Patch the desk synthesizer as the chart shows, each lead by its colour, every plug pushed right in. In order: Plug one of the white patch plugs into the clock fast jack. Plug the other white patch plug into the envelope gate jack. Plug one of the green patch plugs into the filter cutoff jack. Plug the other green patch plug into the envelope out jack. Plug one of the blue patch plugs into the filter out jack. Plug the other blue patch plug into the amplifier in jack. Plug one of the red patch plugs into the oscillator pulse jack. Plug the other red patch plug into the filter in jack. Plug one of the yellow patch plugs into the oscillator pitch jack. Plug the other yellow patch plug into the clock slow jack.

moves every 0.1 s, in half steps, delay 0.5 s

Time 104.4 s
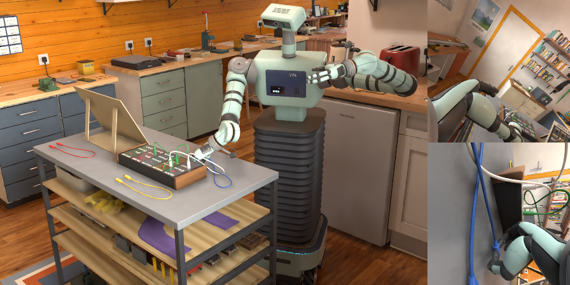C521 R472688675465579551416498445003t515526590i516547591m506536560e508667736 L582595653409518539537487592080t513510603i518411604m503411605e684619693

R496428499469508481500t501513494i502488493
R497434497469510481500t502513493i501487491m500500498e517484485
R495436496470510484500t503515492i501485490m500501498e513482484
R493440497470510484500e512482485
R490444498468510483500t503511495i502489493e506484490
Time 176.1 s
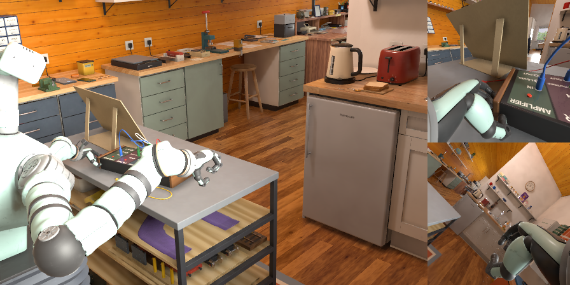C521 R492626510536587535562450560012t514522590i514556591m506537562e422620422 L378684677570570510515500401018t511481590i514438591m505463560e300689607

L541498505500508500500
L541496505500506500500
L543496506500506500500
L541496505503506499500e518492520
L536498501
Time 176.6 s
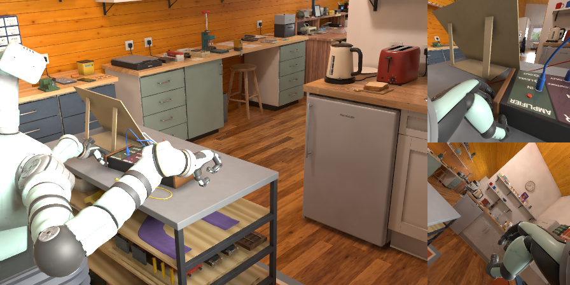C521 R492626510536587535562450560012t514522590i514556591m506537562e422620422 L385684680571570506509500400018t510482590i514438591m505463559e304688612

L530498499500504500500
L527498498
L522498498
hold
hold
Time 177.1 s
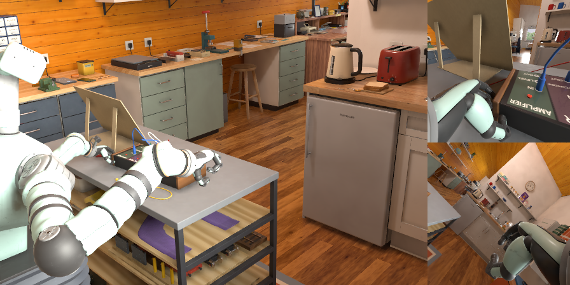C521 R492626510536587535562450560012t514522590i514556591m506537562e422620422 L391684683571570503504500400019t510482590i514438592m505463559e307686617

L513498494
hold
hold
L491490494
L473482498501500503500
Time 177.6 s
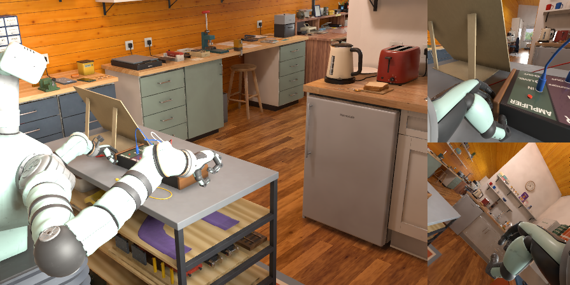C521 R492627510536587535562450560012t514522590i514556591m506537562e422620422 L394684683571570502503500400018t510482590i514439591m505463560e309686619

L460472510501500513500
L454466523501500524500
L461470528501502530500t500498500i500501500
L476478523500502528500t500504501i500498501m500500502
L489488511500500515500t500504501m500500503
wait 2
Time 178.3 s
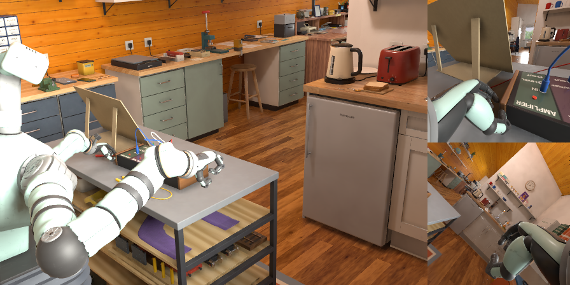C521 R493627510536587535563450560012t514522590i514556591m506537562e422620422 L389681684568573502502500400008t514475589i515445590m505464559e306684621

L491492505500500506500
L486486514500500515500
L481482520499500525500
L478480523498500532500
L480480524499500534500
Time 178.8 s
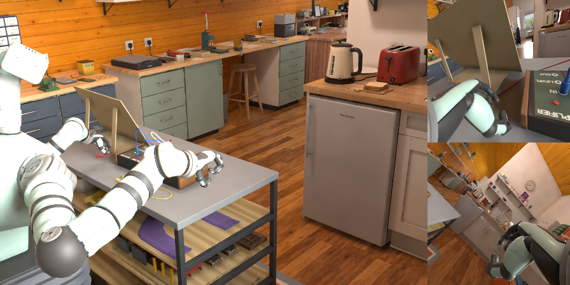C521 R493627510536587535563450560012t514522590i514556591m506537562e422620422 L383677689554584502502501400011t514477590i515444591m505464562e307679628

L480480522501500535500
L481484520501500535500
L480486522499498534500
L481488520499498536500
L479490520499500536500
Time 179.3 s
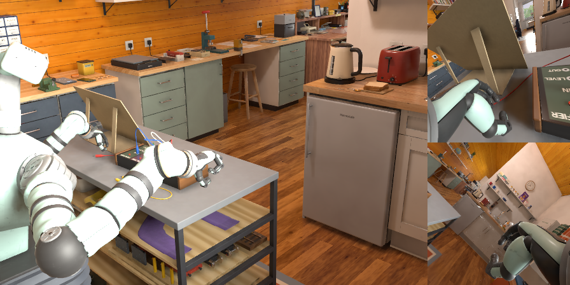C521 R493627510536587535563450560012t514522590i514556591m506537562e422620422 L379674693539592501501501400011t514478590i515444591m505464562e309675634

L479494522499500534500
L480496522501500535500
L480498522501500535500
L480504522499500534500
L481514520499500534500
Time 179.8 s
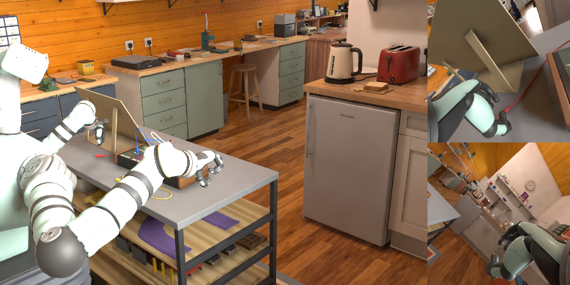C521 R493627510536587535562450560012t514522590i514556591m506537562e422620422 L373671699506600501501501400011t514478590i515444591m505464562e316667642

L484522518500500532500
L489528511500500526500
L495532502502500518500
L498528499501500509500
L498520499
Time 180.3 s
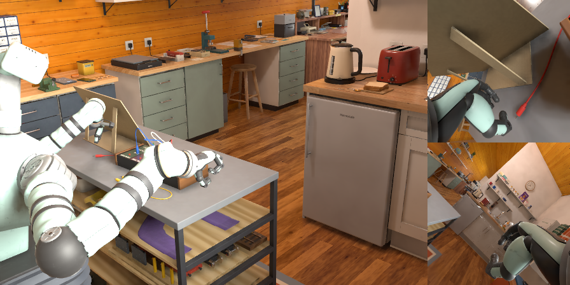C521 R493627510536587535562450560012t514522590i514556591m506537562e422620422 L367671705473596501501501400011t514478590i515444591m505464562e322661646

Le494496504
hold
L498498499
hold
hold
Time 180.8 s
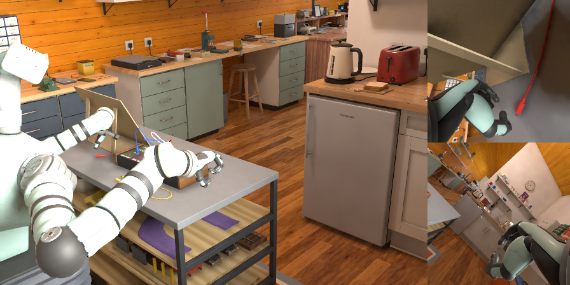C521 R493627510536587535563450560012t514522590i514556591m506537562e422620422 L364679708453588501501502400011t514478590i515444591m505464562e324660647

hold
L502512494500498500500
L506526491500496500500
L505532493502496501500
L501532496
L499524497500498500500
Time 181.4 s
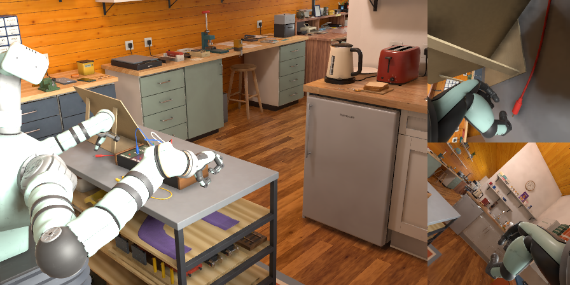C521 R493627510536587535563450560012t514522590i514556591m506537562e422620422 L364681708453588501501502400011t514478590i515444591m505464562e323659647

L498514499
L498506499
hold
hold
Li499500501
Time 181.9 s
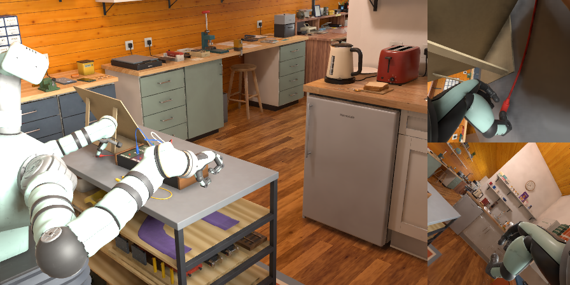C521 R493627510536587535563450560012t514522590i514556591m506537562e422620422 L366688707453588500503502400011t514478590i515444591m505464562e323661646

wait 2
L500498500t501496501i501504501
L500496500
Lt501496500i501505500
Li500506500
Lt500498500i500505500
Li501505500
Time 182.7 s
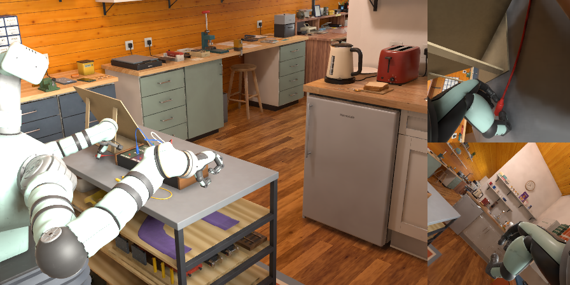C521 R493627510536587535563450560012t514522590i514556591m506537562e422620422 L366690707453588500504502400011t514478590i514444591m505464562e324662645

Lt500498500i500501500
Lt500497498i501505497m500500499
L496490499t501491495i502510494m500500497
L494478498t501489493i502512492
L496458499501498496500t501494497i501507496m500500497
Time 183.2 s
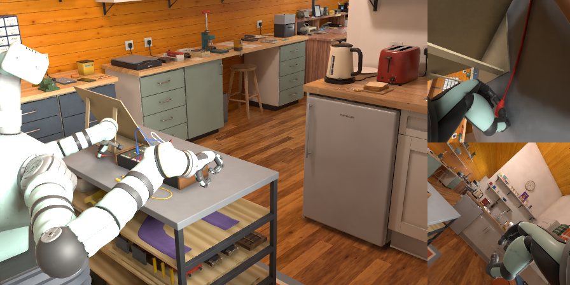C521 R493627510536587535562450560012t514522590i514556591m506537562e422620422 L366689707453588500504502400003t515473591i515450592m505464562e324662645

L496440499501498492500t500497498i499505497m500500497
L496426499501494481500t501496498i499506496e504488506
L496422500501490470500t501494497i500507496m500500497
L496426500503488465500t502492496i502508495
L495434502504488463500t502490496i502510495m500500497
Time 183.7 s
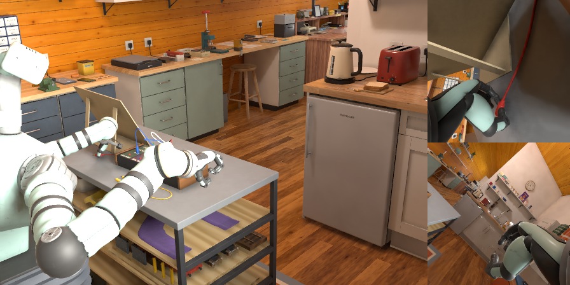C521 R493627510536587535563450560012t514522590i514556591m506537562e422620422 L366688707453588500504502400001t515472590i517452591m505464560e324662645

L494438504506488464500t502489495i502511494
L494440504507488466500t501490496i499510494m500499498e502494505
L493444506507488466500t502493497i499508495e500492506
L493446508508488464500t501497499i499505497m500499499e498492506
L492446510508490464500
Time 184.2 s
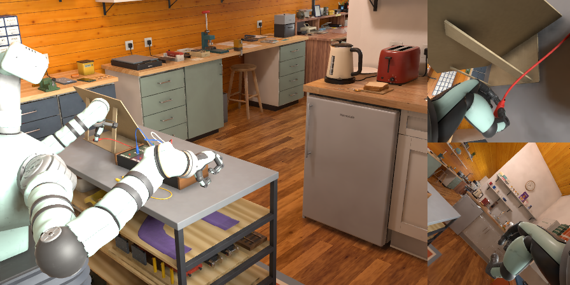C521 R493627510536587535562450560012t514522590i514556591m506537562e422620422 L366669707473596499511502401001t515472589i516452591m505464556e325660646

L490450513510490465500t502496498
L491454518510488465500i500504497
L489464523510488465500t501493497i501507497
L488492525512488464500
L487522523514488465500t500492498
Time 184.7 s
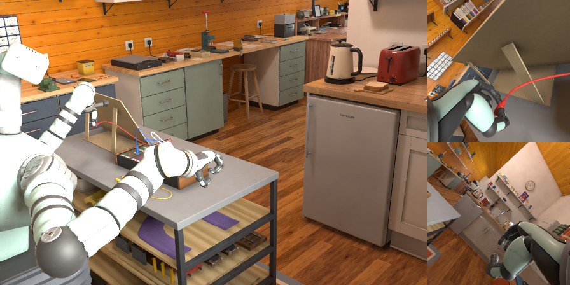C521 R493627510536587535562450560012t514522590i514556591m506537562e422620422 L366654709507600504523502403001t515472589i517453591m505463553e325659647

L489540517514488465500t501490496i502509495
L494546509513490468500t501489495i502510494
L495528502510494480500t501488494i502512493
Lt501492497i500508495
Lt502494498i500507496
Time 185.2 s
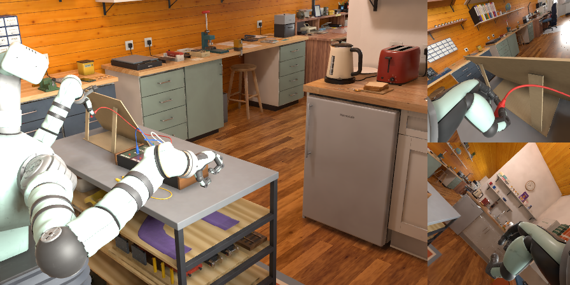C521 R493627510536587535562450560012t514522590i514556591m506537562e422620422 L365645715539591515534501406002t516473590i515453592m505462553e321659648

hold
Lt501493497i501507496
L498498499
B500497500
B500489500
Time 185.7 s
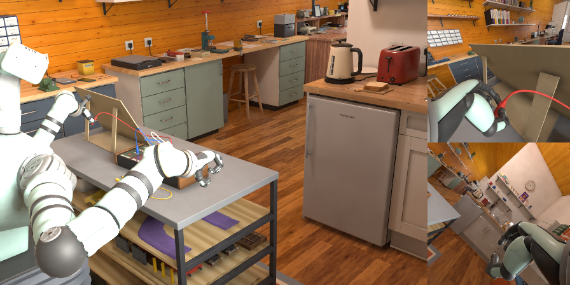C521 R492627510536587535562450560012t514522590i514556591m506537562e422620422 L364653718556579526541501409001t515472590i516453592m505462553e312668641

B499477500
B499465500
B498455500
B498447500
L500494496500498500500 B498441500
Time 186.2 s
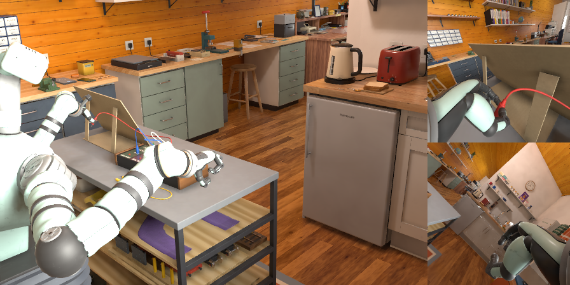C521 R493627510536587535562450560012t514522590i514556591m506537562e422620422 L364653718556579526540501409002t516472590i515453592m505462553e313668641

B498437500
B498436500
B498437501
B498441501
B498446500
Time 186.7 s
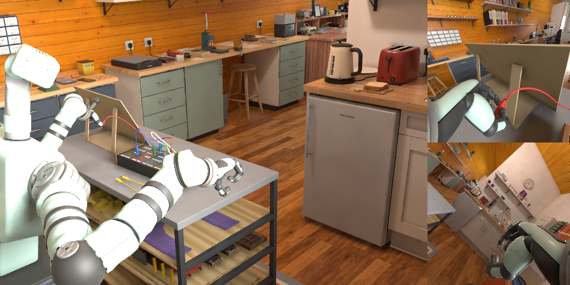C521 R506627495536587535563450560012t514522590i514556591m506537562e436620407 L378653702556579526540501409002t516472590i515453592m505462553e326668626

L495500502 B498455500
B499465500
B499476500
B499488500
hold
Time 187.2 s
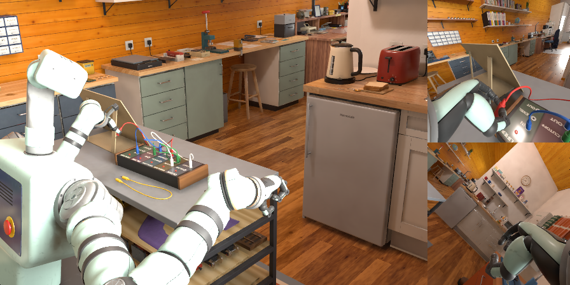C521 R530627469536587535562450560012t514522590i514556591m506537562e459620382 L400653676555579526541501409002t516472590i515453592m505462553e349668600

hold
hold
hold
hold
hold
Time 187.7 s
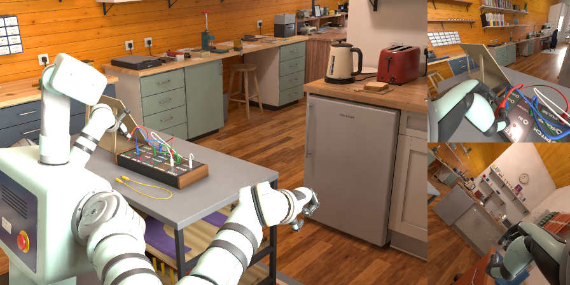C521 R541627456535587535562450560012t514522590i514556591m506537562e470620369 L412653664555579526541501409002t516472590i515453592m505462553e360668587

hold
hold
L498522499506496485500
L501546498514490471500
L504556500517488468500t501492496i502508495
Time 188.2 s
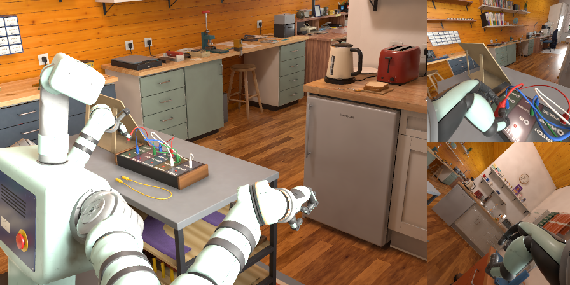C521 R540627457536587535562450560012t514522590i514556591m506537562e470620369 L411653664556579526541501409002t516472590i515453592m505462553e360668588

L512556503517488468500t501490495i502510494
L527550513518488466500t501489495i502511493
L541540521519488469500t501487494i501513492
L551522522517490474500t502486493i502514491
L551506522512494481500t502485492i502514490
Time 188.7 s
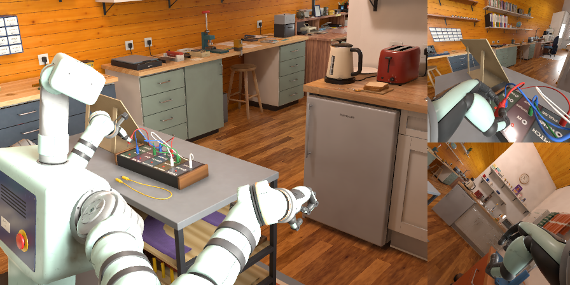C521 R540627457536587535562450560012t514522590i514556591m506537562e470620369 L412658664563571532545501411002t516472590i515453592m505462553e357672583

L538498517506496490500i503514490
L523494511
L509494506t502487494i503513492
Lt502492497i502509495
Lt501494497i501507496
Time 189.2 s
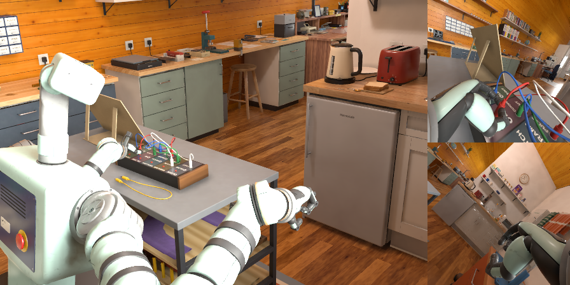C521 R540627457536587535562450560012t514522590i514556591m506537562e470620369 L421669669575545548554500416001t515472590i516453592m505462553e362681573

hold
hold
Lt501493497
L499498502
L500500504
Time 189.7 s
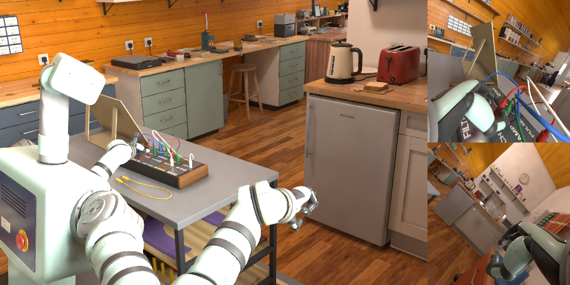C521 R540627457536587535562450560012t514522590i514556591m506537562e470620369 L427669672576541551555500417001t515472590i516453592m505462553e367680574

L500502506
L499502504
L497502501
L498504499
L498506499
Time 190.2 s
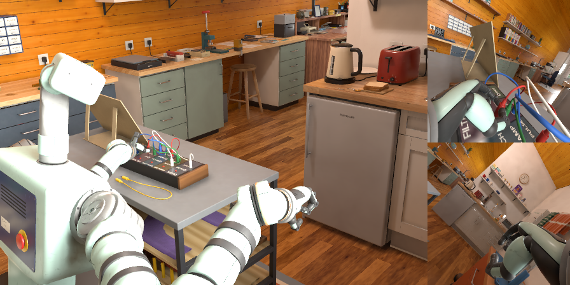C521 R540627457536587535562450560012t514522590i514556591m506537562e470620369 L427669672576541551555500417002t515472590i515453592m505462553e368680574

L498506499
L496504499501500503500e492498503
L496502499501500513500
L494500498501500524500t501491497i502508495
L494498498501498530500t500490496i502510494
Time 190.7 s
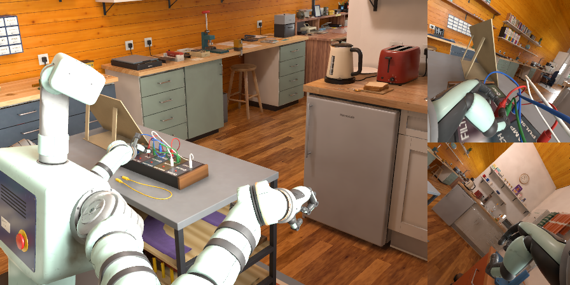C521 R540627457536587535562450560012t514522590i514556591m506537562e470620369 L427670673576541551555500417002t515472590i515453592m505462553e368680574

L494498498502498529500t500488495i502511493
L496498499502500518500t499489495i501510494
Lt499491496i500508495
Lt499489495i501509494
Lt499487493i502510493
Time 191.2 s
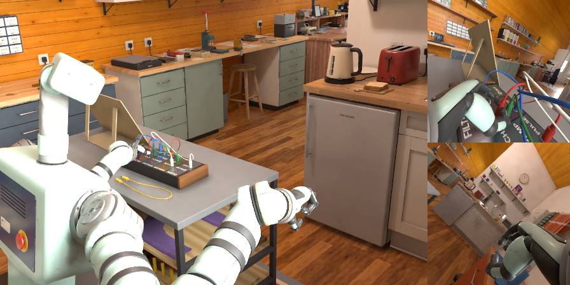C521 R540627457536587535562450560012t514522590i514556591m506537562e470620369 L427672673572547551555506417002t516473590i515453592m505462553e367679575

Lt499486492i502512492
Lt499485491i503513491
Lt499484491
hold
Lt500482489i504516488
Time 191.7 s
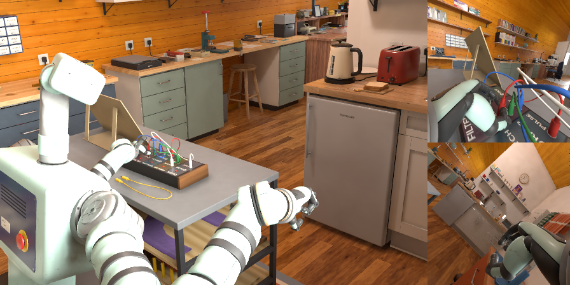C521 R540627457536587535562450560012t514522590i514556591m506537562e470620369 L426672672564556552554515417002t518473591i516454592m505462553e367678576

Lt500480488i504517487
L496500499t500479487
L496502499
L498504499i504518486
L498508499
L498510499
L498510499
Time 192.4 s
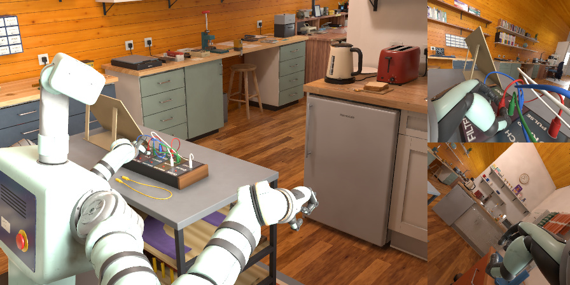C521 R540627457536587535562450560012t514522590i514556591m506537562e470620369 L426672673564556552554515417002t518473591i516454592m505462553e367678576

L498510499
L498514499
L497514501
L497514501
L498514499
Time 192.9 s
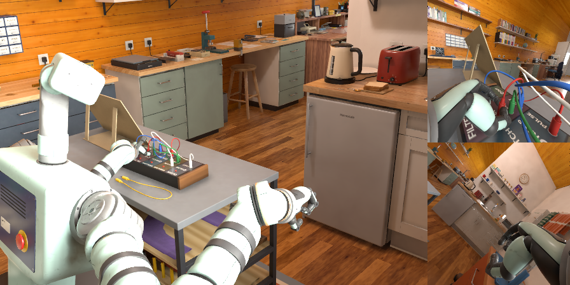C521 R540627457536587535562450560012t514522590i514556591m506537562e470620369 L426673672564556552554515417002t518472591i516454592m505462553e367679576

L500516500t497480487
L499518502
L499516502
L498516499
hold
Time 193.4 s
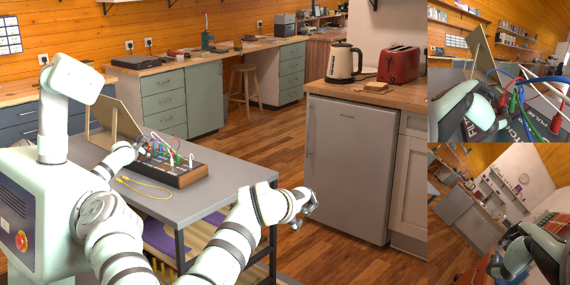C521 R540627456536587535562450560012t514522590i514556591m506537562e470620369 L426674672564556552554515417001t519472591i516453592m505462553e367679576

L499516502t498481487
hold
hold
L499506502t498486492i502514491
L500496500500500500500t499496498i501505498
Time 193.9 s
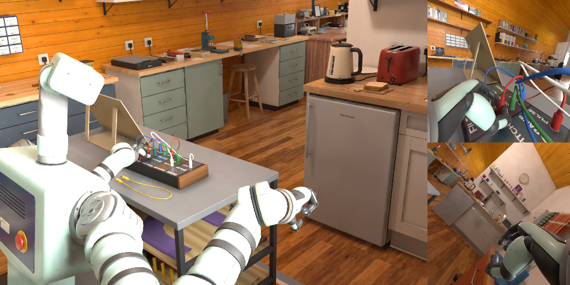C521 R540627456536587535562450560012t514522590i514556591m506537562e470620369 L426675672564556552554515417001t519471590i516453592m505462553e367679575

L500494500t500501500i500499500
L496494499t500502500
L482490486t500502500i499498500
L465484473500502500500t500502500i500498500e466508489
L458476466496506505500t499506500i499493500m500500502e452506492
L456470465494512510500t497505501i499493500m500500505
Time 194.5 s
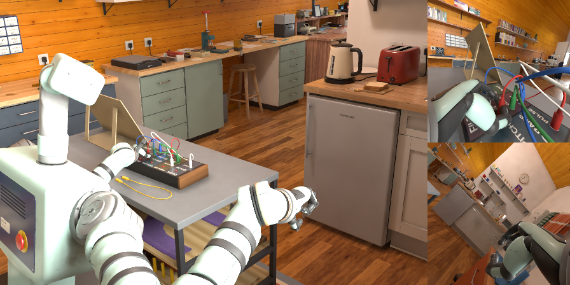C521 R540627457536587535562450560012t514522590i514556591m506537562e470620369 L426675672564556552554515417001t519472590i516453592m505462553e367680575

L465474473490520515500t496503500m500502506
L477480482487526521500t496500500m500501506
L482486484487526523500m500500505
L484488485487526523500
L486490486489528523500
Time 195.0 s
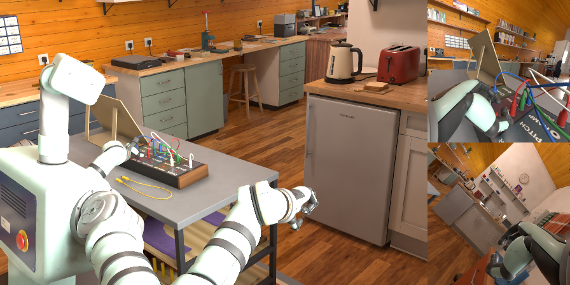C521 R540627457536587535562450560012t514522590i514556591m506537562e470620369 L419671666564558549551515415009t519477590i515447592m505463554e360681573

L486492486490528524500
L486492486492526525500
L486494486494526526500
L488494487496528526500
L488494487496526526500
